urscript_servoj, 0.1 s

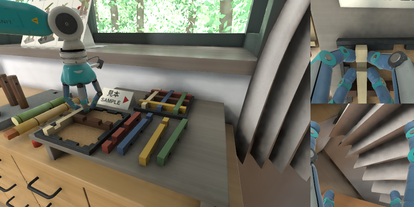R joints 8 -3 4 138 10 -88 81, 456 -246 180, 78 18 -59, 20 -98 -4, 126, tips 0 -73 123, 72 0 123, 0 72 123, -72 0 123. L joints 59 65 -58 98 -101 84 -6, 484 335 117, 2 0 -100, 64 -77 1, 21, tips 0 16 123, 19 0 123, 0 -18 123, -17 0 123. Torso joints 316. Base. Camera 166 26 316, 86 26 -44, 29 -96 0
servoj([0.1381, -0.0454, 0.0701, 2.4142, 0.1734, -1.5421, 1.4218]) # right
rq_move(0) # right
set_thumb([0.000, -0.073, 0.123]) # right
set_index([0.072, 0.000, 0.123]) # right
set_middle([0.000, 0.072, 0.123]) # right
set_ring([-0.072, 0.000, 0.123]) # right
servoj([1.0216, 1.1271, -1.0125, 1.7151, -1.7686, 1.4647, -0.1000]) # left
rq_move(212) # left
set_thumb([0.000, 0.016, 0.123]) # left
set_index([0.019, 0.000, 0.123]) # left
set_middle([0.000, -0.018, 0.123]) # left
set_ring([-0.017, 0.000, 0.123]) # left
set_torso([0.316])
set_base([0.000, 0.000, 0.0000])

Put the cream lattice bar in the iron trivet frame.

servoj([1.0209, 1.1265, -1.0127, 1.7139, -1.7691, 1.4640, -0.1004]) # left
rq_move(194) # left
set_thumb([0.000, 0.024, 0.123]) # left
set_index([0.026, 0.000, 0.123]) # left
set_middle([0.000, -0.025, 0.123]) # left
set_ring([-0.024, 0.000, 0.123]) # left
